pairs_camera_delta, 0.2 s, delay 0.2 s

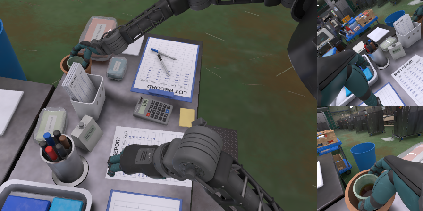R -347 -182 1062, -62 70 35, -52 -71 48, 68, tips 16 4 125, 24 87 125, 6 87 125, -10 43 55. L -46 154 602, -8 56 83, 97 24 -7, 96, tips 15 12 123, 21 -106 124, 4 -106 125, -13 -107 122. Base. Camera 846, 6 -59 -81

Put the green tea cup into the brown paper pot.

R: position x=+3 y=-11 z=-15 grip=+18 thumb thumb_x=-1 thumb_y=-12 thumb_z=-1 index index_x=+0 index_y=+10 index_z=+0 middle middle_x=+0 middle_y=+11 middle_z=+0 ring ring_x=+0 ring_y=-3 ring_z=+7 | L: position x=+0 y=+0 z=+0
